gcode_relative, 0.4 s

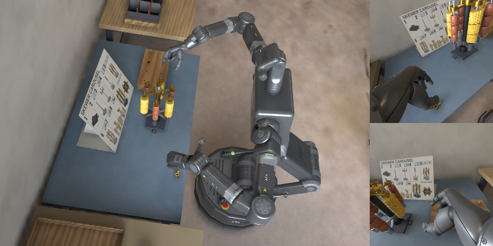R 528 -215 191, 12 68 -72, 99 -17 0, 31, tips 14 15 124, 15 78 126, 7 44 74, -10 40 66, -22 39 59. L 425 283 104, -6 -33 -94, -98 20 -1, 18, tips 15 -23 125, 15 -70 125, 7 -43 75, -10 -40 66, -22 -39 59. Base. Camera 463 1163 1626, -3 -58 -81, -99 -11 11

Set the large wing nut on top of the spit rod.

T1 G91 G1 X-0.4 Y0.2 Z0.2 A0.0 B0.0 C0.0 S31.5
T2 G91 G1 X-11.8 Y23.2 Z-36.9 A-1.8 B0.6 C2.0 S18.0
